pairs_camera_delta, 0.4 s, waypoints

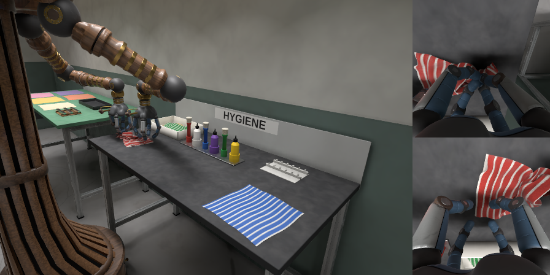R -347 -13 1470, -2 94 33, 2 -33 94, 58, tips 0 -39 179, 39 0 179, 0 39 178, -39 0 179. L -520 -36 1543, -2 94 33, -100 -3 1, 0, tips 0 1 176, 15 -1 171, 5 -13 168, -6 -9 182. Base. Camera 529, 2 -94 -33

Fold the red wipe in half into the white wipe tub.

R: position x=+0 y=-1 z=-3 thumb thumb_x=+0 thumb_y=+0 thumb_z=+0 index index_x=+0 index_y=+0 index_z=+0 middle middle_x=+0 middle_y=+1 middle_z=+0 ring ring_x=+0 ring_y=+0 ring_z=+0 | L: position x=+0 y=+0 z=+0 thumb thumb_x=+0 thumb_y=-25 thumb_z=-20 index index_x=-25 index_y=+1 index_z=-18 middle middle_x=-4 middle_y=+15 middle_z=-10 ring ring_x=+52 ring_y=+9 ring_z=-42
